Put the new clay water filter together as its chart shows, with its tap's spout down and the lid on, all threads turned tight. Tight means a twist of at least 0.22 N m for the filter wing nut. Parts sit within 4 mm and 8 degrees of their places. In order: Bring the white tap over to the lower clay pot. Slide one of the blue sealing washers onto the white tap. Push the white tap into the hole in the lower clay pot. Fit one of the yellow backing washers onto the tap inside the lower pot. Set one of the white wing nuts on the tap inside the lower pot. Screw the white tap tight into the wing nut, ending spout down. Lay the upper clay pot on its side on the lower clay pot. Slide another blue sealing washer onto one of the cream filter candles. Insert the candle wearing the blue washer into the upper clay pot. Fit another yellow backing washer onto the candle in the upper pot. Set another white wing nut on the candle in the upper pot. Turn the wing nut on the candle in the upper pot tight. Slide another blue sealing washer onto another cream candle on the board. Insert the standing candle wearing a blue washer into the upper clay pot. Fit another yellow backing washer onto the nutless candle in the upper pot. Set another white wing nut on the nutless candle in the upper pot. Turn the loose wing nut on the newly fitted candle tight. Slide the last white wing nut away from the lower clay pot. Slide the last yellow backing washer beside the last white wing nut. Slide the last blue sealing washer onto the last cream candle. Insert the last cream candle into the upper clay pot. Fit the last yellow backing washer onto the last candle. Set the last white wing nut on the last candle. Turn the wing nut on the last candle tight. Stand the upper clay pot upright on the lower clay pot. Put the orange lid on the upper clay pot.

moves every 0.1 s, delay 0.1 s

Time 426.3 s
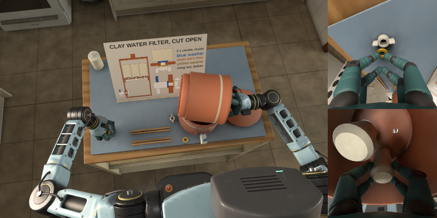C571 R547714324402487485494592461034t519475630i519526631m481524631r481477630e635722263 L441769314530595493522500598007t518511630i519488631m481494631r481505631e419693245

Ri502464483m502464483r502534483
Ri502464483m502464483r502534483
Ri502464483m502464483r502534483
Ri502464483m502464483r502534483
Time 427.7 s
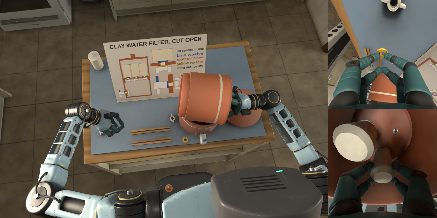C571 R547714324402487485494592461034t519476630i519526631m481524631r481477630e635722263 L454755318552586499479514597007t518511630i519488630m481493631r481505631e418691244

R500499499t499521493i502466485m502467485r502532485 L545461513476461474500t500491496i500515493m500515492r500485492
Rt499522492i502464483m502464483r502534483 L545461513473463473500t500490495i500516492m500516491r500483490
Ri502464483m502464483r502534483 L546461513471465472500t500489495i500518492m500517491r500482490
Rt499519494i502469487m502469487r502529487 L546461513469467470500
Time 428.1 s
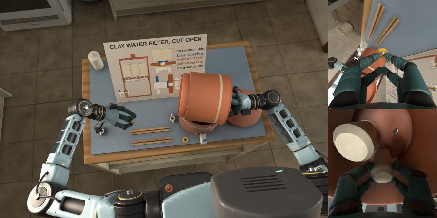C571 R547714324402487485494592461034t519476630i519526631m481524631r481477630e635722263 L469742323573569505450547573007t518511630i519488631m481494630r481505630e418691245

Rt499515495i502474490m502474490r502524490 L546461513467470470500
Ri502473489m502474490r502524490 L546461513466473469500i500518491
Ri502473489m502474490r502525490 L546461513465476469500
Ri502473490m502474490r502525490 L546462513463478468500
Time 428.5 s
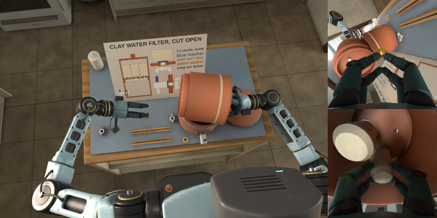C571 R547714324402487485494592461035t519475630i519526631m481524631r481476630e635722263 L484729327588545512453582532007t518511630i519488631m481494630r481505630e420694246

Ri502473490m502474490r502525490 L545464512464482468500
Ri502473490m502474490r502525490 L544466511466485470500
Ri502473490m502474490r502525490 L541473508472489476500e513519508
Ri502473490m502474490r502525490 L537481504480493483500
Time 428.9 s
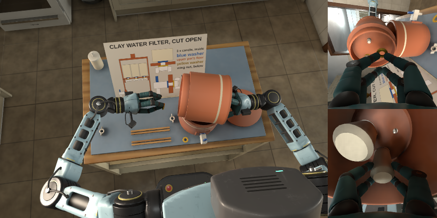C571 R547714324402487485494592461035t519475630i519526631m481524631r481476630e635722263 L498718332596520517482598489007t518511630i519488631m481494630r481505630e422699248

Ri502473490m502474490r502525490 L529489500489496489500
Ri502473490m502474490r502525490 L521494498
Ri502473490m502474490r502525490 L512497498i500517492r500483491
Ri502473490m502474490r502525490 Lt500494498i500511495m500511495r500489495
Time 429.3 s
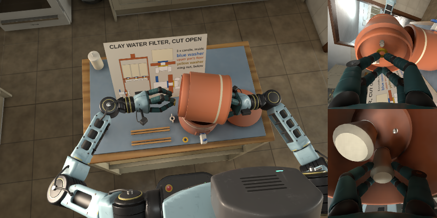C571 R547714324402487485494592461035t519475630i519526631m481524631r481476630e635722263 L507714332597511520494597475007t518511630i519488631m481494630r481505630e425704250

Ri502473490m502474490r502525490 L502500499500500500500t500496499i500507497m500507497r500493497
Ri502473489m502474490r502525490
Ri502473489m502474490r502525490 Lr500492496
Ri502473490m502474490r502525490
Ri502473490m502475490r502525490 L500499498
